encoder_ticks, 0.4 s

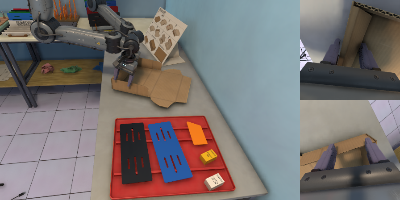R joints -15 2 -10 103 -5 -101 -66, 286 -192 98, -23 -5 -97, -96 15 22, 69. L joints -12 -1 -29 87 2 -89 -64, 246 50 29, -24 0 -97, 97 -1 -24, 47. Torso joints 619. Base. Camera 554 -938 657, -12 74 -66, 98 20 5
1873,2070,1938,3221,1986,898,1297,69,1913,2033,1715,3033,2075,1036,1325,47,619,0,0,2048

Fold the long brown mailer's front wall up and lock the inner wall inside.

1872,2071,1940,3229,1995,896,1315,76,1912,2034,1714,3036,2072,1033,1330,18,618,0,0,2048
